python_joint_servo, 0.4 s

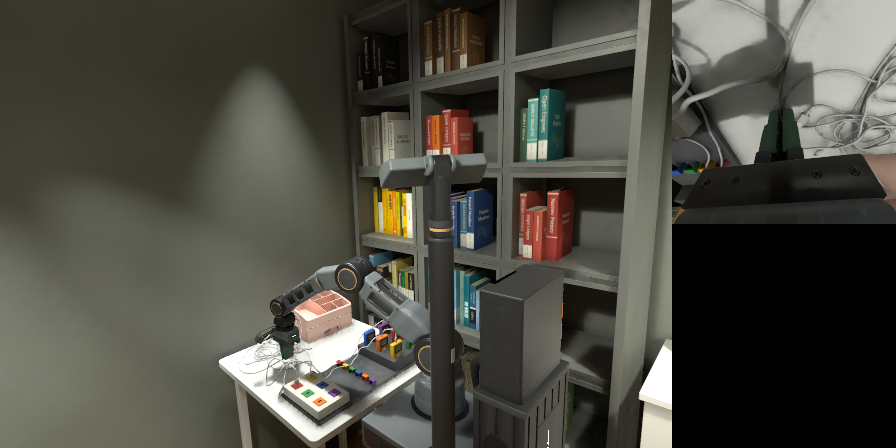R joints -15 48 75 0 57 -78, 601 144 60, 1 0 -100, 100 5 1, 3. Torso joints 401. Base. Camera -495 832 762, 74 -65 -18, -67 -74 -6
arm.servo_j([-0.260, 0.832, 1.306, 0.000, 0.998, -1.366])
arm.gripper.move(0.003)
torso.move(0.401)
base.move(0.000, 0.000, 0.000)

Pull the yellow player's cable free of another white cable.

arm.servo_j([-0.233, 0.850, 0.935, 0.000, 1.352, -1.367])
arm.gripper.move(0.001)
